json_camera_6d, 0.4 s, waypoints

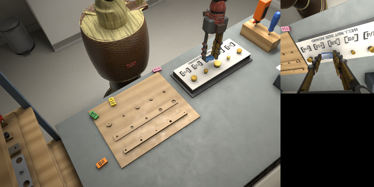R 321 -180 1048, 4 76 65, 95 -24 22, 43. Base. Camera 891, -9 -57 -81
{"arm": {"position": [0.321, -0.180, 1.048], "rotation": [-0.321, -0.605, 0.728, 0.946, -0.239, 0.218], "gripper": 0.043}, "base": [0.000, 0.000, 0.000]}

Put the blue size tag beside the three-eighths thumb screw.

{"arm": {"position": [0.333, -0.203, 1.084], "rotation": [-0.514, -0.532, 0.673, 0.850, -0.419, 0.319], "gripper": 0.034}, "base": [0.000, 0.000, 0.000]}
